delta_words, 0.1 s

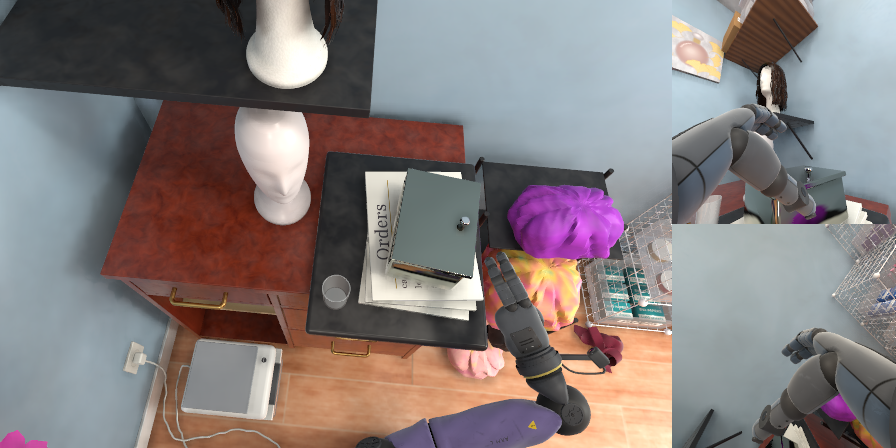R 491 478 178, -64 -1 77, 76 11 64, 83, tips 17 -11 104, 26 92 107, 7 92 107. L 301 641 224, -4 35 94, 61 75 -25, 83, tips 17 11 104, 26 -91 107, 7 -91 107. Camera 1601, 3 89 45, 100 -3 0

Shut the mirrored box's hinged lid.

R right 0 L right 3 up 18 near 12 tipnear 1 tipright 3t500500500i500500500m500500500
